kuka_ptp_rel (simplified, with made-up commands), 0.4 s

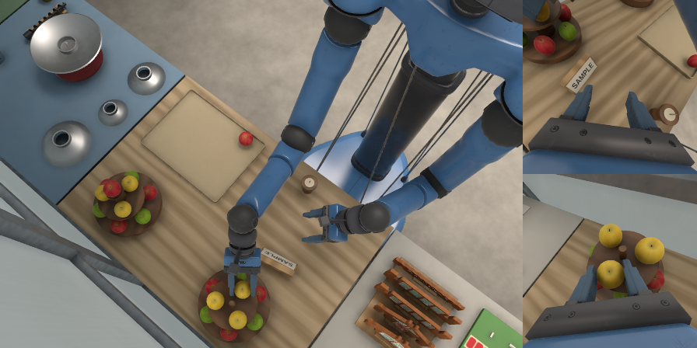R joints -8 28 86 21 -73 153, 710 -46 126, 57 44 -70, 60 -80 0, 47. L joints -19 0 128 24 -91 152, 460 -8 126, 38 -55 -74, -82 -57 0, 61. Torso joints 646. Base. Camera 760 61 1373, -26 -21 -94, -62 78 0

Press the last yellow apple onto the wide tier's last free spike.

R: PTP_REL {A1 0.02, A2 -0.27, A3 -0.59, A4 0.14, A5 0.95, A6 -0.53}
R: GRIP(61.1)
L: PTP_REL {A1 0.08, A2 0.10, A3 -0.20, A4 0.07, A5 0.02, A6 -0.06}
